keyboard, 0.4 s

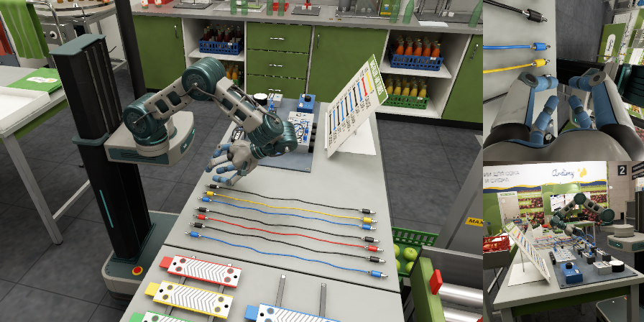R -89 662 869, -80 57 18, -24 -58 78, 35, tips 0 -27 157, 27 0 157, 0 27 157, -27 0 157. Base. Camera 1584, 0 59 81, 100 1 0

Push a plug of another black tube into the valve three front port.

> a8 f35 s6 x1 thumb 0 3 0 index -2 0 0 middle 0 -3 0 ring 2 0 0
